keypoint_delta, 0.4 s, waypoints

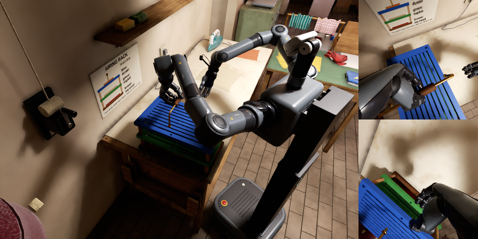R 126 785 1066, -45 21 -87, 0 97 23, 40, tips 17 18 124, 26 75 125, 6 75 124, -15 75 121. L -3 679 867, 67 74 2, 71 -64 -31, 13, tips 17 -29 124, 25 -59 125, 6 -59 125, -14 -58 121. Base. Camera 1885, 0 69 73, 100 0 0

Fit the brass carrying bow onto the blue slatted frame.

R500500499500496500500505502t500500500i500500500m500500500r500499500 L516523505491509490510493484t504471488i499518493m500508497r500505498 B500500500
